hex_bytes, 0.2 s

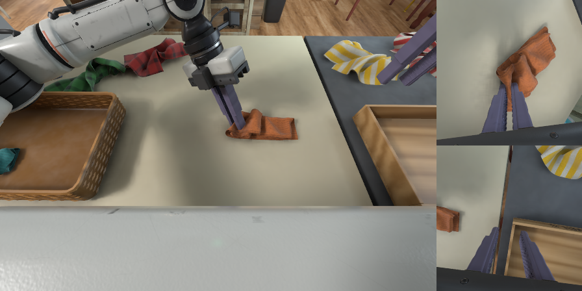R 355 229 290, -7 100 0, 100 7 -1, 39. L 47 345 265, 40 88 -27, 72 -48 -50, 9. Base. Head 0 60. Camera 1145, 0 87 50, 100 0 0

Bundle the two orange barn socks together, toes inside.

800800800800800800B257D37E27B1800800800F50800800800800800
